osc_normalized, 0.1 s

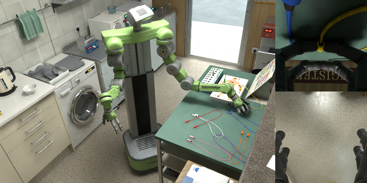R 398 -342 912, -2 3 -100, 87 48 0, 126, tips 18 -74 147, 18 74 147, -18 74 147, -18 -74 147. L 539 681 816, 54 46 -70, -65 76 0, 7, tips 18 10 129, 18 -13 129, -18 -6 127, -18 6 127. Base. Camera 1724 -427 2111, -80 18 -57, 28 96 -9

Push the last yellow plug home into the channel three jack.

[0.000, 0.000, 0.000, 0.000, 0.000, 0.000, -1.00, 0.000, 0.000, 0.000, 0.000, 0.000, 0.000, 0.000, 0.000, 0.000, 0.000, 0.000, 0.000, 0.000, 0.003, 0.041, -0.004, -0.006, 0.000, 1.00, 0.000, 0.015, 0.011, 0.000, -0.025, 0.015, 0.000, -0.025, 0.017, 0.000, 0.022, 0.017, 0.000, 0.000, 0.000]
